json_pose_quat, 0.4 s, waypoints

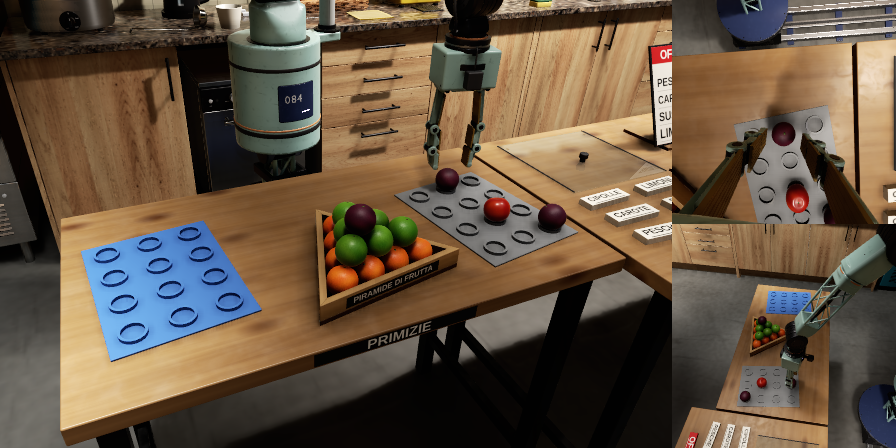R 778 33 90, 0 0 -100, 37 93 0, 67. Base. Camera 1545 -789 591, -70 47 -53, 55 84 2
{"arm": {"position": [0.778, 0.033, 0.090], "rotation": [0.001, 0.189, 0.982, -0.002], "gripper": 0.067}, "base": [0.000, 0.000, 0.000]}

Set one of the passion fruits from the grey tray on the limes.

{"arm": {"position": [0.779, 0.033, 0.048], "rotation": [0.001, 0.190, 0.982, -0.001]}}
